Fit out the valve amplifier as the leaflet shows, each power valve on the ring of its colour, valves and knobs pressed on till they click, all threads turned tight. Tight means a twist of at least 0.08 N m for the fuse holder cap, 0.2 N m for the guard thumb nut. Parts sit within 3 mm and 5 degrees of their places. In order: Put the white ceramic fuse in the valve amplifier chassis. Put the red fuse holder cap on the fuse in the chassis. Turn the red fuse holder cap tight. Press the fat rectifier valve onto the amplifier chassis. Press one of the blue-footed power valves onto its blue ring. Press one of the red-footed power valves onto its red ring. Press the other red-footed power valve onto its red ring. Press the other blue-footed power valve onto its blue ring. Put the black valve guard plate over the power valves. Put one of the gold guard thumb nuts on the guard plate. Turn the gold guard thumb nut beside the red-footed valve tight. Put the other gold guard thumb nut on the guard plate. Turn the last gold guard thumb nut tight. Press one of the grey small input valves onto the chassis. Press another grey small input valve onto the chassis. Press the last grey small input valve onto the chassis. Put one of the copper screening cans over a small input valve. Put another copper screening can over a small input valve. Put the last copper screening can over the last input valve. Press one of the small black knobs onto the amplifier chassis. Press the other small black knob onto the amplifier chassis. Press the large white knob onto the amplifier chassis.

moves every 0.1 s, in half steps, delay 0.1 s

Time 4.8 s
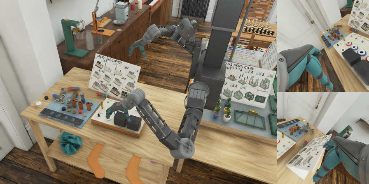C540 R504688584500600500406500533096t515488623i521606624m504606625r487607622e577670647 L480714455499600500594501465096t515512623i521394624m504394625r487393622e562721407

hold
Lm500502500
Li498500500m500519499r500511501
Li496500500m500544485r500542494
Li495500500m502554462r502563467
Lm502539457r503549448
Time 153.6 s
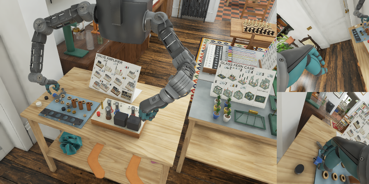C540 R341762565502600498556501583038t515520625i523574626m506573626r490540566e341643595 L514660402494600499598506518004t515467624i516439625m507457574r490460566e565640485

R503520501
R503528501503500501500
R503530501
R501530502e509518481
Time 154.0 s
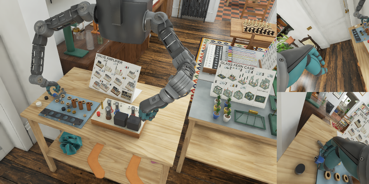C540 R342767565502600500556499583038t515520625i523574626m506573626r490540566e342646593 L514660402494600499598506518004t515467624i516439625m507457574r490460566e565640485

R498524501
R499516498
R500508500
hold
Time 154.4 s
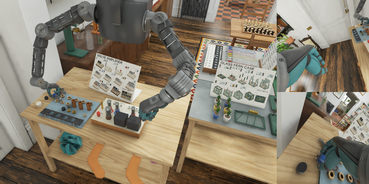C540 R342771565502600500557499583038t515520625i523574626m506573626r490540566e344649590 L514660402494600499598506518004t515467624i516439625m507457574r490460566e565640485

hold
hold
Rt500505500i500496500m500496500
R500500500t500506500i500494500m500494500
Rt500506500i500494500m500494500
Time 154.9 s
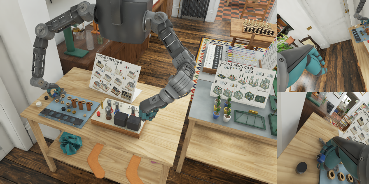C540 R342771565502600500556499583033t515523625i523571626m506571626r490540566e344650590 L514660402494600499598506518004t515467624i516439625m507457574r490460566e565640485

Rt500505500i500494500m500494500
Rt501512497i500494499m500494498r500500499
Rt502527491i499488496m500488495r500500497
Rt505540482i498482493m499482491
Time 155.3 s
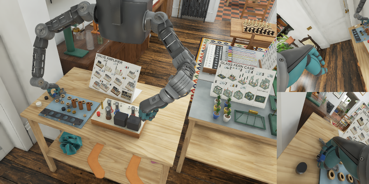C540 R342771565502600500556499583027t515525625i524567626m506567626r490540565e344650590 L514660402494600499598506518004t515467624i516439625m507457574r490460566e565640485

Rt505540482i497481493m499481491r500500497
Rt504540482i497479493m499480491r500500497
hold
Rr500500497
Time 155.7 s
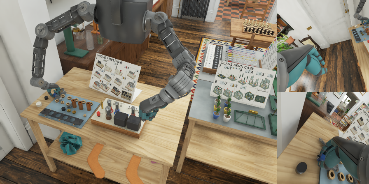C540 R342771565502600500556499583025t515527624i523567625m505567625r490541561e344650590 L514660402494600499598506518004t515467624i516439625m507457574r490460566e565640485

hold
R500494500r500501497
R500486500
R507472508
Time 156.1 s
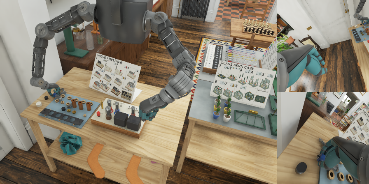C540 R342770565502600500556499583025t515527624i524567625m505567625r490541558e344650590 L514660402494600499598506518004t515467624i516439625m507457574r490460566e565640485

R518462519r500501498
R539456538
R559456553
R577460571500502500500
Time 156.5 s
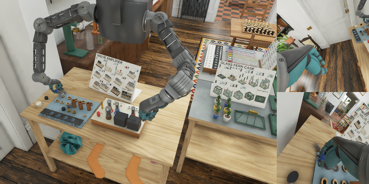C540 R347762570501600500556500583025t515527624i524567625m505567625r490542556e341643596 L514660402494600499598506518004t515467624i516439625m507457574r490460566e565640485

R586466579
R580486573
R567510558500500500500
R544534539
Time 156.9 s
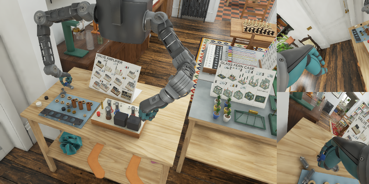C540 R364758585501600499557500582025t515527624i524567625m505567625r490542556e339635608 L514660402494600499598506518004t515467624i516439625m507457574r490460566e565640485

R524548521
R509546507e505528476
R504536502e504522479
R499520498e503514485
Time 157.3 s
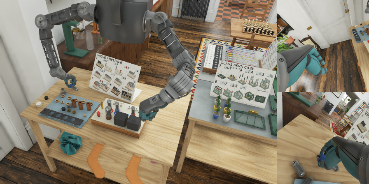C540 R369766590501600499557500582025t515527624i524567625m505567625r490542556e340639606 L514660402494600499598506518004t515467624i516439625m507457574r490460566e565640485

R500508500
hold
hold
R500502500
R500506500
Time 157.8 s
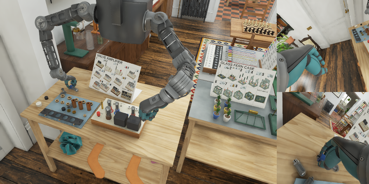C540 R369768590501600499557500582025t515527624i524567625m505567625r490542556e341641604 L514660402494600499598506518004t515467624i516439625m507457574r490460566e565640485

R500510500
R500510500
R499512498
R499512498
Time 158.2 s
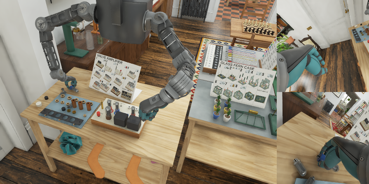C540 R369770590501600499557500582025t515527624i524567625m505567625r490542556e341642604 L514660402494600499598506518004t515467624i516439625m507457574r490460566e565640485

R500512500
R501510502
R500508500
R502508499
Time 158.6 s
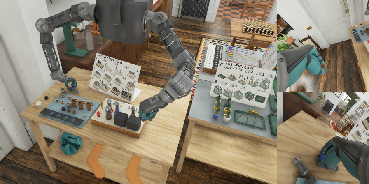C540 R369773590501600499557500582025t515527624i524567625m505567625r490542556e342644602 L514660402494600499598506518004t515467624i516439625m507457574r490460566e565640485

R502508499
R500500500
hold
R500500500
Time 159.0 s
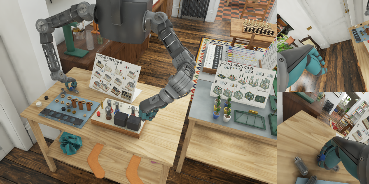C540 R369773589501600499557500582025t515527624i524567625m505567625r490542556e342645602 L514660402494600499598506518004t515467624i516439625m507457574r490460566e565640485

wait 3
Rt503533487i498483495m500484494r500501500
Rt501513497i499493499m500494498
Rt500499500i500501500m500501500r500499500
Rt500497500i500503500m500503500r500499500
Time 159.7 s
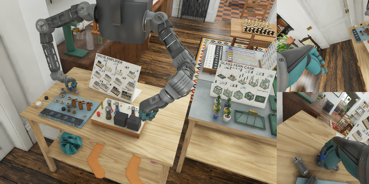C540 R369773589501600499557500582026t515526625i524567626m506567625r490543556e342645602 L514660402494600499598506518004t515467624i516439625m507457574r490460566e565640485

Rt500496500i500505500m500504500
Rt500493500i500507500m500507500r500499504
Rt500495500i500503500m500505500r500498506
Rt500499500m500501500r500498506
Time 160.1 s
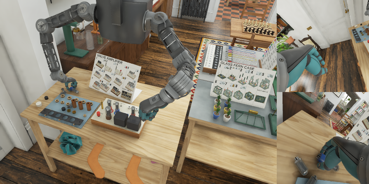C540 R368773589501600499557500582037t515521625i524573626m506573626r490542557e342645602 L514660402494600499598506518004t515467624i516439625m507457574r490460566e565640485

Rr500499506
Rr500500504
Rm501499500
Rr500500501
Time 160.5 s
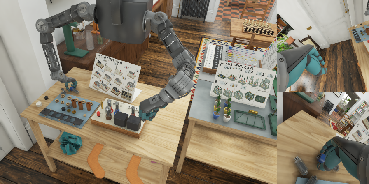C540 R369773589501600499557500582039t515520625i524574626m506574626r490540565e342645602 L514660402494600499598506518004t515467624i516439625m507457574r490460566e565640485

Rr500500501
Rt500497500i500503500m500503500
R502496503
R505492509497498499500
R506482506501498502500
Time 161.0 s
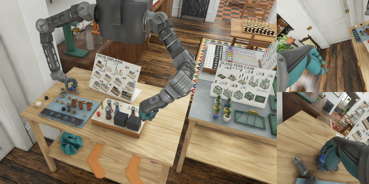C540 R369773590501600499557500582043t515518625i524576626m507576626r490540566e342645602 L514660402494600499598506518004t515467624i516439625m507457574r490460566e565640485

R509472499504498507500
R516464488511498514500
R525460483519498524500
R534462475525498534500
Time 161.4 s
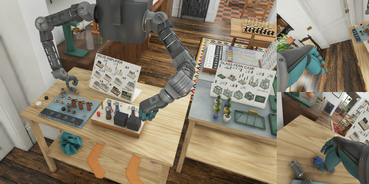C540 R371766590493600504556500583044t515517625i524577626m507576626r490540566e341642604 L514660402494600499598506518004t515467624i516439625m507457574r490460566e565640485

R540468469527496542500
R540480469528496544500
R537492471526496540500
R527506479518498531500
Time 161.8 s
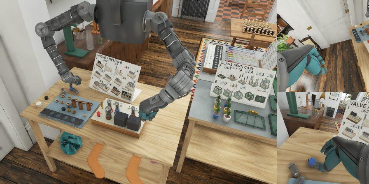C540 R378760584465591521553500585044t515517625i524577626m506576626r490540566e343648593 L514660402494600499598506518004t515467624i516439625m507457574r490460566e565640485

R520514486513498522500
R509518495
R505520497503500505500
R500514500
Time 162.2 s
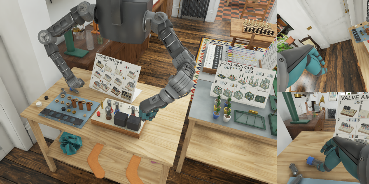C540 R381763582453584528552501585044t515517625i524577626m506576626r490540566e349657583 L514660402494600499598506518004t515467624i516439625m507457574r490460566e565640485

hold
hold
hold
R500506500499502498500
R499512498501504497500
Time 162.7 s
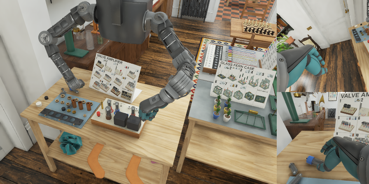C540 R381764582452583528552501585044t515517625i524577626m506576626r490540566e350658582 L514660402494600499598506518004t515467624i516439625m507457574r490460566e565640485

R498520497501506497500e506506490
R499526494498506497500
R498530497498506497500
R500530500499504498500
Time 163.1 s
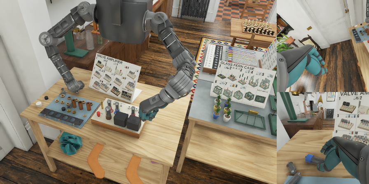C540 R380768581455584530555500583044t515517625i524577626m506576626r490540566e351660581 L514660402494600499598506518004t515467624i516439625m507457574r490460566e565640485

R500524500
R499514498
R500506500
R500502500
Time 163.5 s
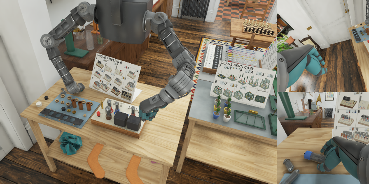C540 R380773581456585530557500582044t515517625i524577626m506576626r490540566e353662580 L514660402494600499598506518004t515467624i516439625m507457574r490460566e565640485

hold
hold
Rt500507500i500494500m500495500
hold
Rt500506500i500494500m500495500
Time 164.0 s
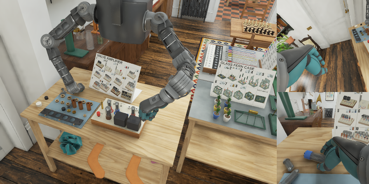C540 R380773581456585530557500582038t515521625i524573626m506573626r490540566e353662580 L514660402494600499598506518004t515467624i516439625m507457574r490460566e565640485

Rt500506500i500494500m500494500
Rt500505500i500494500m500494500
Rt500505500i500493500m500494500
Rt500508498i500495499m500496499
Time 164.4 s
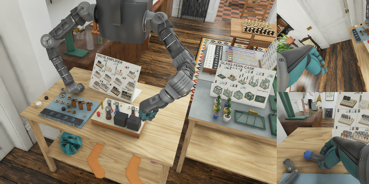C540 R380773581456585530557500582026t515526625i524567626m507567626r490540566e353662580 L514660402494600499598506518004t515467624i516439625m507457574r490460566e565640485

Rt502524492i498489496m499490495r500501498
Rt504537484i497483493m499484492r500500497
Rt505540481i497480492m499482491r500500497
Rt505540481i497479492m499480491r500500497
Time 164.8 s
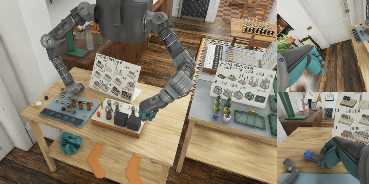C540 R380773581456585530557500582022t515528624i523566625m506566625r490540564e353662580 L514660402494600499598506518004t515467624i516439625m507457574r490460566e565640485

Rr500500497
Rr500500497
Rr500501497
hold
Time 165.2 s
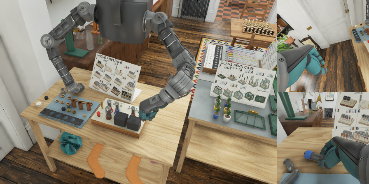C540 R380773581456585530557500582022t515529624i523566625m506566625r490540560e353662580 L514660402494600499598506518004t515467624i516439625m507457574r490460566e565640485

R500496500r500501497
R500490500
R505478497499500498500
R513464490497500495500r500501499
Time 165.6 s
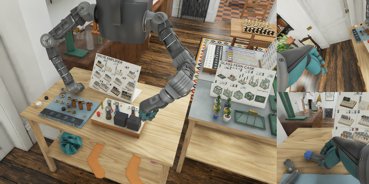C540 R380772581456585530557500582022t515529624i523566625m506566625r490542557e353662580 L514660402494600499598506518004t515467624i516439625m507457574r490460566e565640485

R527452479494500490500
R545442466488500484500
R566438454484500477500
R581438445480498470500
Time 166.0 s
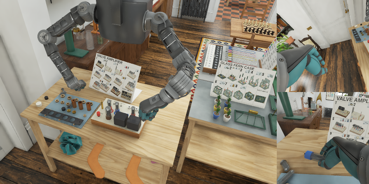C540 R388761576464590524556500583022t515529624i523566625m506566625r490543556e349657582 L514660402494600499598506518004t515467624i516439625m507457574r490460566e565640485

R589438438478498467500e490478494
R592438436477498465500
R590440435477498465500
R592442436477498465500
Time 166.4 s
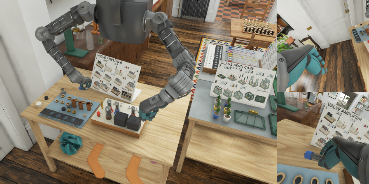C540 R408748562487599508555500583022t515529624i523566625m506566625r490543556e347652582 L514660402494600499598506518004t515467624i516439625m507457574r490460566e565640485

R592442436478498467500
R592440436478498467500
R590440435477498465500e507502477
R591442437477498465500e510504473
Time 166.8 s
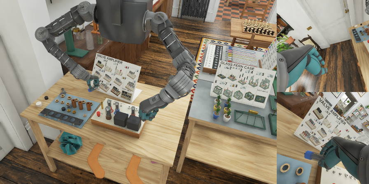C540 R428736548511599492554501584022t515529624i523566625m506566625r490543556e347652579 L514660402494600499598506518004t515467624i516439625m507457574r490460566e565640485

R591442434477500465500e513508471
R594442435479500464500t504539481r500501500
R591444434479498464500
R590446435477498465500
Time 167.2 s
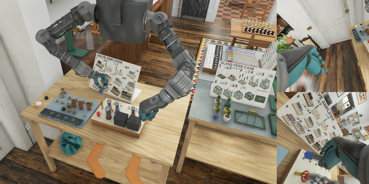C540 R448723534535591477553500585022t514529624i523566625m506566625r490543556e350654573 L514660402494600499598506518004t515467624i516439625m507457574r490460566e565640485

R590444435477498465500
R592444436477498465500
R591448437477498465500e539528463
R585456440478498467500e542528466
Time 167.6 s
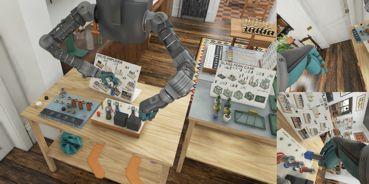C540 R468711520557574465552501586022t514529624i523566625m506566625r490544556e357660566 L514660402494600499598506518004t515467624i516439625m507457574r490460566e565640485

R573476447483500471500e543532475
R558504461487500478500
R539538475491500485500
R518568487
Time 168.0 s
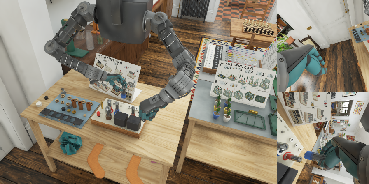C540 R483708510570558458551501586022t514529624i523566625m506566625r490544556e366666560 L514660402494600499598506518004t515467624i516439625m507457574r490460566e565640485

R506588494
R502596499e529532513
R501592502e528528512
R498582501e527524510
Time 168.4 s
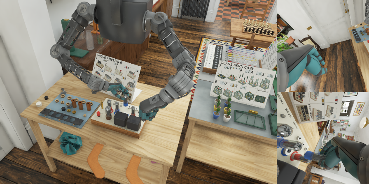C540 R485726509571556457551500586022t514529624i523566625m506566625r490544556e373674562 L514660402494600499598506518004t515467624i516439625m507457574r490460566e565640485

R500564500e523520507
R500544500e516514504
R500526500e509508504
Re503502501
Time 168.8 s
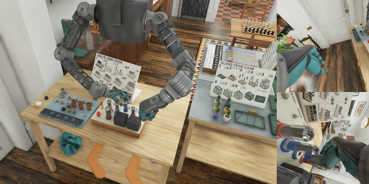C540 R485738509571556457551500586022t514529624i523566625m506566625r490544556e378679564 L514660402494600499598506518004t515467624i516439625m507457574r490460566e565640485

hold
hold
R497502499
R496506498
R495508496499500503500
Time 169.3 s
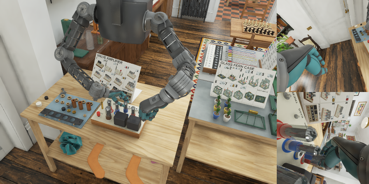C540 R485739509571556457551501586022t514529624i523566625m506566625r490544556e378679564 L514660402494600499598506518004t515467624i516439625m507457574r490460566e565640485

R498508497
R498508497501500502500
R497508499
R497508499
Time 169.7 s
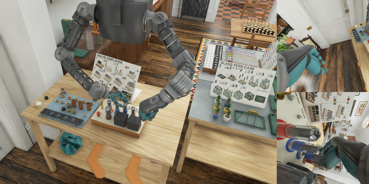C540 R484740508570557457551501586022t514529624i523566625m506566625r490544556e379679563 L514660402494600499598506518004t515467624i516439625m507457574r490460566e565640485

R500510500
R502510499
R500510500
R498512501
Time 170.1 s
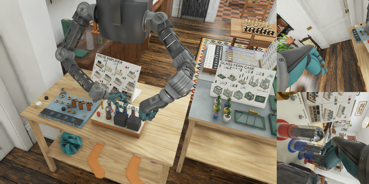C540 R484742508570557457551501586022t513529624i522566625m506566625r490544556e380680564 L514660402494600499598506518004t515467624i516439625m507457574r490460566e565640485

R498498501
hold
hold
hold
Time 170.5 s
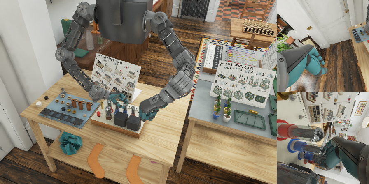C540 R484742508570557457551501586022t513529624i522565625m506567625r490544556e380680564 L514660402494600499598506518004t515467624i516439625m507457574r490460566e565640485

hold
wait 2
R500496500
R498494501
R496496500502500499500
